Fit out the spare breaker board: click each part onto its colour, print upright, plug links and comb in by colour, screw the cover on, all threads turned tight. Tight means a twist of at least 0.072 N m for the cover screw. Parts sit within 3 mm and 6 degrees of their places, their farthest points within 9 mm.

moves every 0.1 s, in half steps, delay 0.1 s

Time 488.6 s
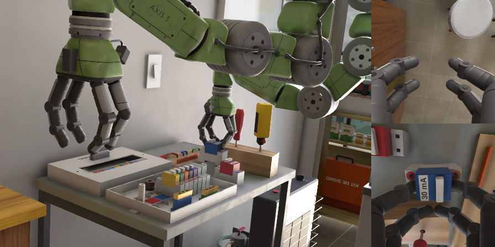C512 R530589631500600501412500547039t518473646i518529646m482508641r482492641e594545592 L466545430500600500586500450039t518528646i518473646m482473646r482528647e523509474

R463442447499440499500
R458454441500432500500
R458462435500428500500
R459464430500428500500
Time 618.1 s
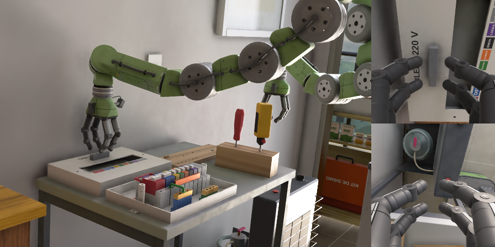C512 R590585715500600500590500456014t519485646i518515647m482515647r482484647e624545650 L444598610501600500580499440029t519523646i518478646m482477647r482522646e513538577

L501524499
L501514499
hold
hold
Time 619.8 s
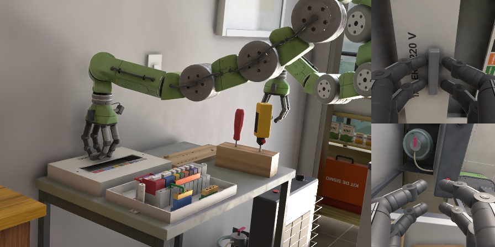C512 R590585715500600500590500456014t519485646i518515647m482515647r482484647e624545650 L443602610501600500580500440017t519517646i518484647m482484647r482517646e513539577

Lt500496500i500505500m500506500r500495500
Lt500496500i500505500m500506500
Lt499500500i500501500m500502499r500499500
L503498497t500489495i500517492m500518491r500483492
Lt500478488i500532481m500533480r500468482
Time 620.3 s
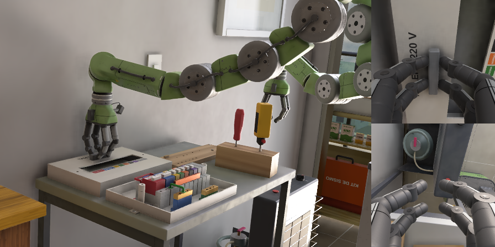C512 R590585715500600500590500456014t519485646i518515647m482515647r482484647e624545650 L443602610501600500580500440012t518515647i518487647m482487648r482515647e513539577

Lt500470482i500541471m500541471r500459472
hold
Li500539473
Lt500472484
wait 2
L501486499499500499500
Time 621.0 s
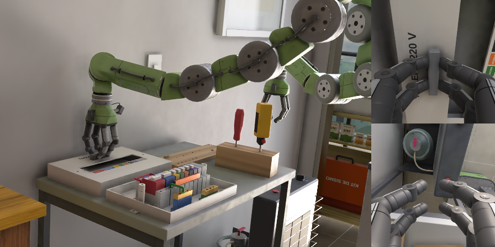C512 R590585715500600500590500456014t519485646i518515647m482515647r482484647e624545650 L443602609501600500580500440007t518512645i518489646m482489646r482513646e514539577

L501476499497498497500
L503466500497500497500
L504466499496500496500
L503466500496500496500
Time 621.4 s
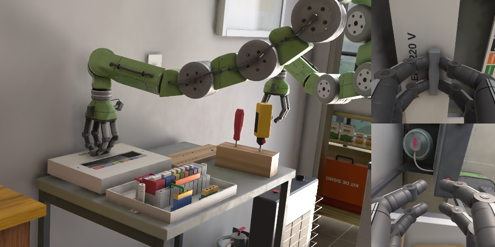C512 R590585715500600500590500456014t519485646i518515647m482515647r482484647e624545650 L443597610502600499580497440007t518512645i518489646m482489646r482513646e512536578

L501472499
L503482497
L503492497499500499500
hold
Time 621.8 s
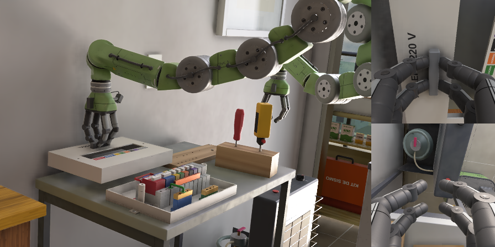C512 R590585715500600500590500456014t519485646i518515647m482515647r482484647e624545650 L443593610504600497580495440007t518512645i518489646m482489646r482513646e511533578

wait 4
L504496499
hold
hold
hold
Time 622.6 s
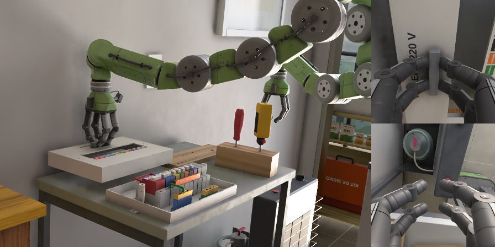C512 R590585715500600500590500456014t519485646i518515647m482515647r482484647e624545650 L443593610504600497580495440007t518512645i518489646m482489646r482513646e511533579

L506486495
L510474491499502499500
L519462483497504497500m500539473
L531456475496506496500
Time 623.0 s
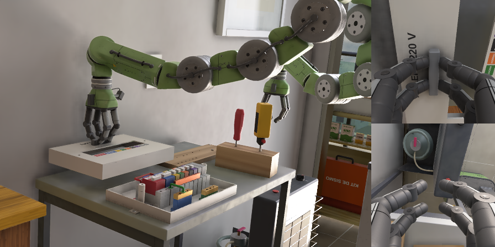C512 R589585715500600500590500456014t519485646i518515647m482515647r482484647e624545650 L445589608505600496579494439007t518512645i518489646m482489646r482513646e512534578

L540454467495508494500
L547454463495508494500
L555458462497508494500
L562466461499508496500
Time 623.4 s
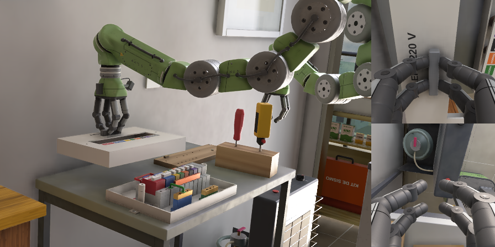C512 R590585715500600500590500456014t519485646i518515647m482515647r482484647e624545650 L455579601507600494575491435007t518512645i518489646m482489646r482513646e519536574

L567474461499506496500
L569482463500506497500
L570490462501504499500
L570494462503502497500
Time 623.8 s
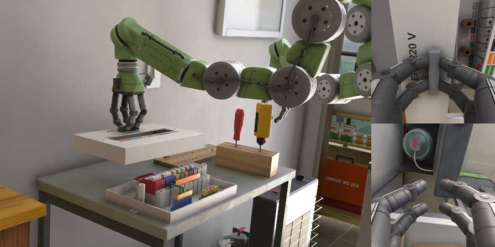C512 R590585715500600500590500456014t519485646i518515647m482515647r482484647e624545650 L469576593507600495572492432007t518512645i518489646m482489646r482513646e532535567

L569498457501500499500
L565502453503496500500
L560508447501492501500
L553514445501488501500
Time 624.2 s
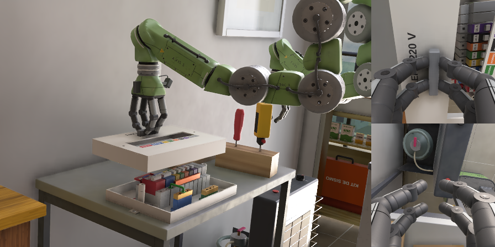C512 R590585715500600500590500456014t519485646i518515647m482515647r482484647e624545650 L482576584505600498574495433007t518512645i518489646m482489646r482513646e547537559

Re499502501 L544528450501488501500e558506469
L535540461500490500500
L523548474499492501500
L514552485
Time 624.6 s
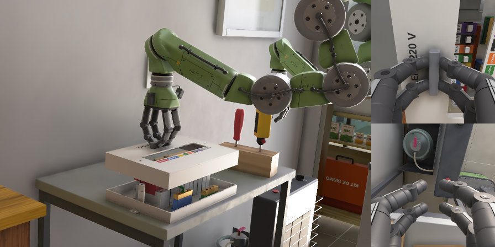C512 R590585715500600500590500456014t519485646i518515647m482515647r482484647e624545650 L489584576503600499579497439007t518512645i518489646m482489646r482513646e558542554

L506540492499498499500
L503526497
L501512499
hold
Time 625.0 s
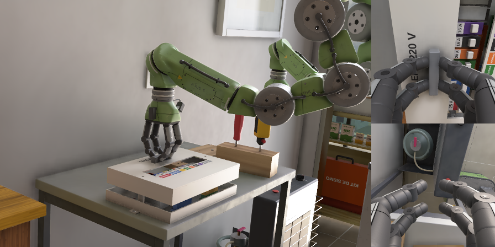C512 R589585715500600500590500456014t519485646i518515647m482515647r482484647e624545650 L490591575504600499580496440007t518512645i518489646m482489646r482513646e559546553

hold
hold
L501498499
Lm499539474
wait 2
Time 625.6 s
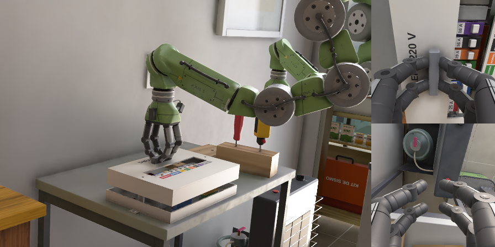C512 R590585715500600500590500456014t519485646i518515647m482515647r482484647e624545650 L490591575504600499580496440007t518512645i518489646m482489646r482513646e559546553

hold
hold
L501498499
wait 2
L500500500
L501504501
L501508501
L501510499
L501508499
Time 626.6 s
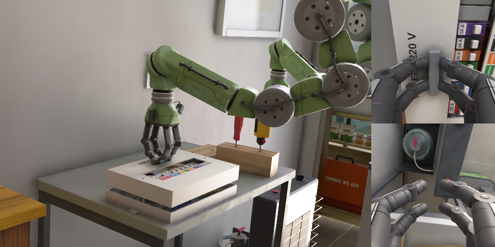C512 R590585715500600500590500456014t519485646i518515647m482515647r482484647e624545650 L490592576504600499580496440007t518512645i518489646m482489646r482513646e559548553

L501504499
L501504499
L501506499
L501506499
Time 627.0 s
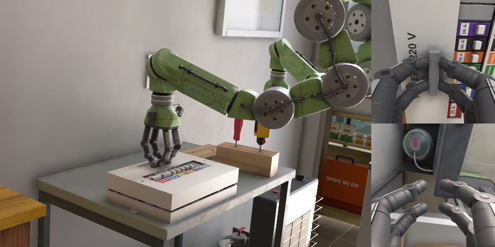C512 R590585715500600500590500456014t519485646i518515647m482515647r482484647e624545650 L490594575504600499580496440007t518512645i518489646m482489646r482513646e559549553

L501504499
hold
Lt500472483m499538474r499460472
hold
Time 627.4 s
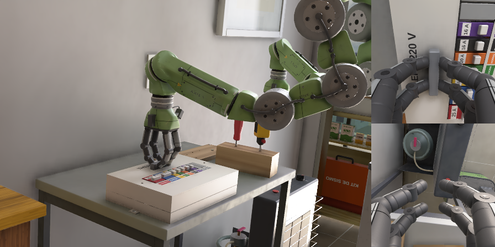C512 R590585715500600500590500456014t519485646i518515647m482515647r482484647e624545650 L490595575504600498580496440007t518512645i518489646m482489646r482513646e559549553

L501498499500500500500
Lt500478489i499531482m499530483r499468481
L504498499500500503500t500492497i500511496m500511496r500488496
L504494499501500504500t500501500i500500501m500500501r500501500
L503494497501500504500t500501500i500499500m500499500
L500494497503498503500t500501499i500499499m500499499r500501499
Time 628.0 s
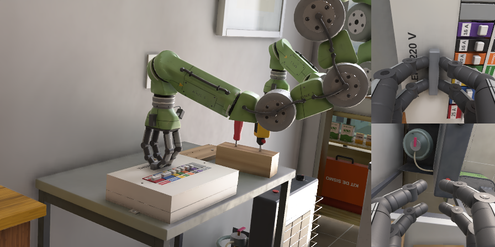C512 R590585715500600500590500456014t519485646i518515647m482515647r482484647e624545650 L490594575501600499580498440011t518514646i518488647m482488647r482515647e560550553

Lt500501499i500498499m500498499r500501499
Lt500505499i500493499m500493499r500505499
Lt500509501i500490500m500490500r500508500
Lt500507501i500492501m500492500r500506501
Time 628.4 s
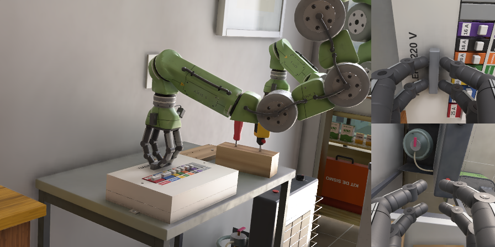C512 R590585715500600500590500456014t519485646i518515647m482515647r482484647e624545650 L490594575501600500580499440018t518518645i518484646m482484646r482517646e560550553

Lt500503501
hold
hold
hold
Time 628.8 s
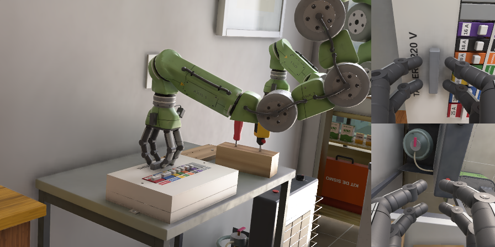C512 R590585715500600500590500456014t519485646i518515647m482515647r482484647e624545650 L490594575501600500580499440029t518522646i518477647m482478646r482522647e560550553

L501488499
L501478499
L503476500
L501478499
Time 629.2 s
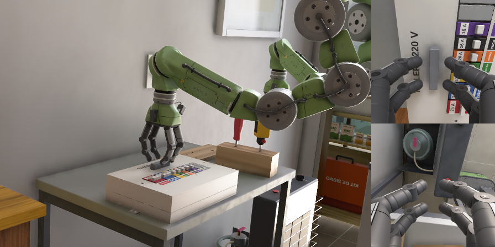C512 R590585715500600500590500456014t519485646i518515647m482515647r482484647e624545650 L490590575500600500580500440029t518522646i518477647m482477646r482522647e560548553

L501486499
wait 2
Lr500501500
Lt500508503i500493502m500493503r500508502
Lt500524505i500476504m500476505r500524504
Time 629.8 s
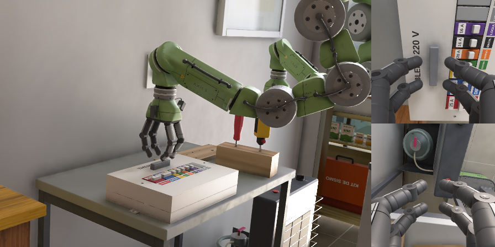C512 R590585715500600500590500456014t519485646i518515647m482515647r482484647e624545650 L490589575501600500580499440029t518522646i518477647m482477646r482523647e560547553

Lt500541502i500459502m500459502r500541502
Lt500541498i500456498m500456498r500543498
Lr500531496
Lt500516496i500484496m500484496
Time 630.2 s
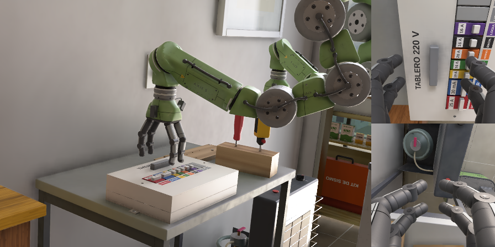C512 R590585715500600500590500456014t519485646i518515647m482515647r482484647e624545650 L490589575501600500580499440113t518565649i518436650m482436650r482564649e560547553

Lr500506498
hold
Lt500500499
L501496499t500493500i500502500m500503500r500498500
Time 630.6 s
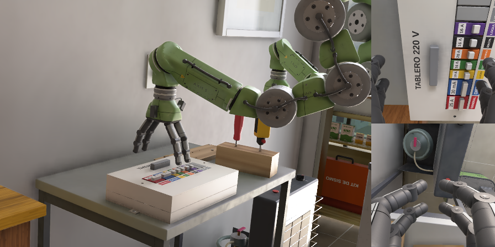C512 R590585715500600500590500456014t519485646i518515647m482515647r482484647e624545650 L490589575501600500580499440126t519575646i518427647m482426647r482574647e560547553

L501482499t500487500i500508500m500508500r500492500
L504470504500502500500t500487501i500512500m500512500r500488500
L514472531500510500500t500490500i500511500m500511500r500489500
L525484561500518500500t500493500i500510500m500511500r500489500
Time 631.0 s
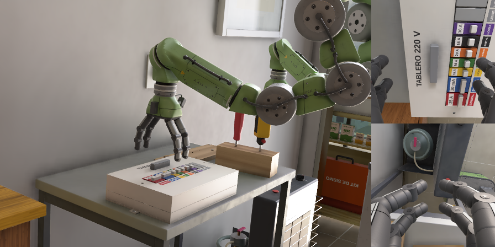C512 R590585715500600500590500456014t519485646i518515647m482515647r482484647e624545650 L490585577500600500579500439110t518562647i518436647m482436647r482564647e560544554

L534498583500524500500t500495500i500511500m500511500r500489500
L536510594500528500500t500496500i500511500m500511500r500489500
L538518600501528501500t500495500i500511500m500511500r500489500e498510528
L540520601503528500500t500494500i500511498m500511497r500489497e495510531
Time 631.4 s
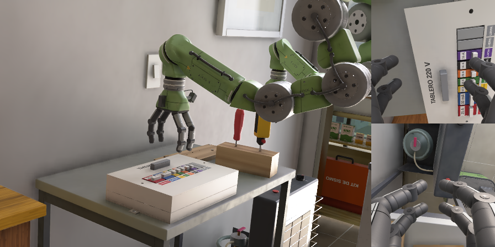C512 R590585715500600500590500456014t519485646i518515647m482515647r482484647e624546650 L497585595500600499567499426091t518555647i518448647m482449647r482551647e560545558

L540520601503530500500t500493500i500511493m500511492r500489493e494508535
Re500494500 L540520601503530500500t500492500i500512488m500512487r500488487
L540518601503530500500t500491497i500512486m500512487r500488487
L537520601503530500500t500491493i500511489m500511490r500489490
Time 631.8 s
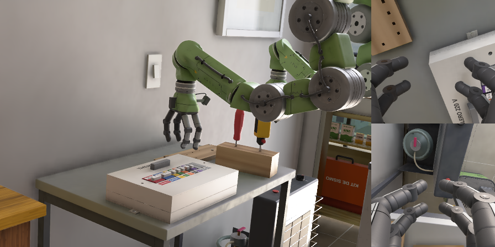C512 R590585715500600500590500456014t519485646i518515647m482515647r482484647e624545650 L505590617500600499549499413067t518547647i518463639m482464637r482536638e558547567

L537520601501530499500t500491490i500510494m500511495r500489495
L538520603501528499500t500490487i500510498m500510498r500490498
L538518603503528500500t500489490i500511500m500507500r500494500
L540518601503530500500t500491494i500505500m500505500r500495500
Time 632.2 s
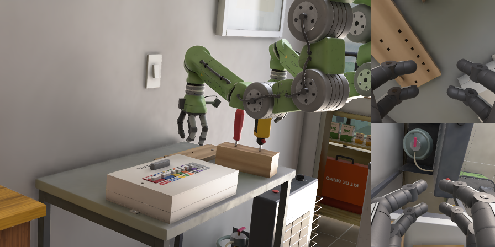C512 R590585715500600500590500456014t519485646i518515647m482515647r482484647e624545650 L513595639501600499530499404042t518534635i518476631m482476630r482524631e556547580

L538520600503530500500t500493498i500505500m500504500r500495500
L538520600503530500500t500493499
L535520600504528502500t500494500
L536520597504528502500t500495500
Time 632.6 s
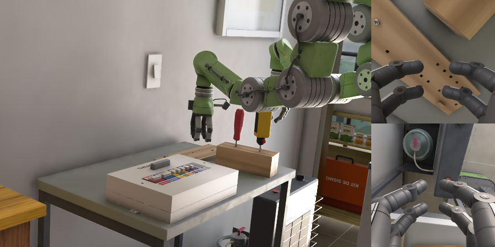C512 R590585715500600500590500456014t519485646i518515647m482515647r482484647e624545650 L521599661500600498508498400026t518524631i518482631m482481630r482519631e555544595

L532522587503526500500t500496500
L527526575503522500500t500499499i500503499m500503499r500497499
L517526549504514499500t500496498i500508497m500508497r500492497
L507524523504508499500t500499500i500501500m500501500r500499500
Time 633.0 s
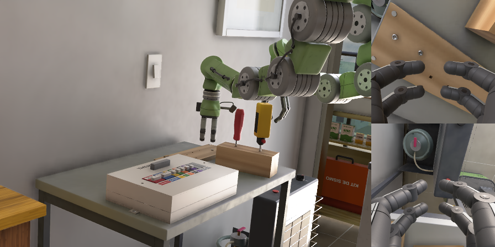C512 R590585716500600500590500456014t519485646i518515647m482515647r482484647e624545650 L528605679500600499490499400021t518520630i518483630m482482630r482517630e555539608

L501516507t500499501i500498501m500498501r500502501
Lt500500501
Li500497501r500503501
hold
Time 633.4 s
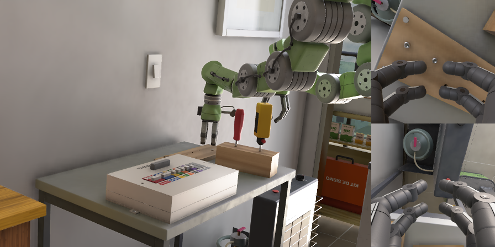C512 R590585715500600500590500456014t519485646i518515647m482515647r482484647e624545650 L528607682500600500488500401019t518518631i518483630m482482630r482517631e555539609

hold
hold
hold
L497498494
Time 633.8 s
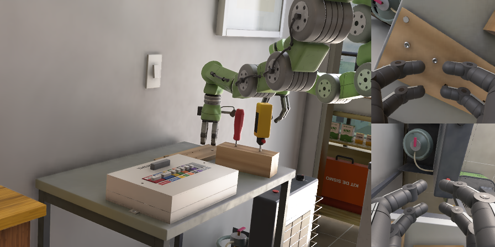C512 R590585715500600500590500456014t519485646i518515647m482515647r482484647e624545650 L528608682500600500488500401020t518518631i518482631m482482630r482518631e555539609

hold
hold
hold
L500504497
L500512497
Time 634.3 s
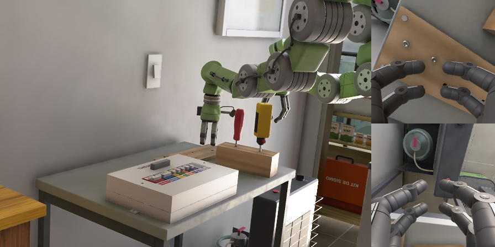C512 R590585715500600500590500456014t519485646i518515647m482515647r482484647e624545650 L528608681500600500488500401020t518518631i518482631m482482630r482518631e555539609

L499518496
L499518496
L502518496
L500512497
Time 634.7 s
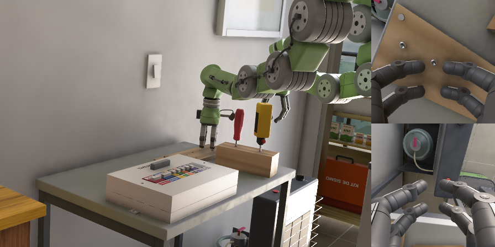C512 R590585715500600500590500456014t519485646i518515647m482515647r482484647e624545650 L528612681500600500488500401020t518518631i518482631m482482630r482518631e554540609

L500508497
hold
hold
Lt500496500i500503500m500502500r500497500
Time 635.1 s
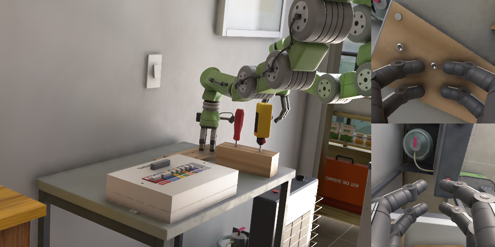C512 R590585715500600500590500456014t519485646i518515647m482515647r482484647e624545650 L528613681500600500488500401020t518518630i518482631m482482630r482518630e554540609

Lt500494500i500505500m500505500r500495500
hold
Lt500496500i500505500m500505500r500495500
Lt500497500i500505500m500505500r500495500
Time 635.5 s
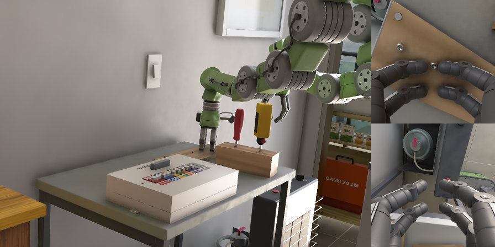C512 R590585715500600500590500456014t519485646i518515647m482515647r482484647e624545650 L528613681500600500488500401009t518512630i518487630m482487630r482513630e554540609

Li500505500m500505500r500495500
Lt500497500i500505500m500505500r500495500
Lt500502500i500499500m500505500r500495500
Li500499500m500505500r500495500
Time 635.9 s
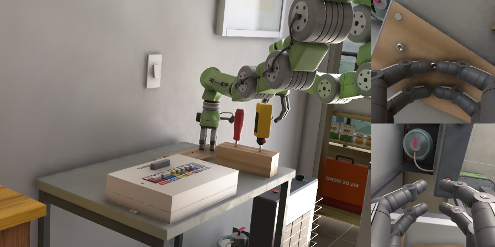C512 R590585715500600500590500456014t519485646i518515647m482515647r482484647e624545650 L528613681500600500488500401004t518511631i518490631m482492630r482507630e554540609

Lt500499499i500502499m500501499r500499499
Lt500497499i500505498m500502498r500498498
hold
hold
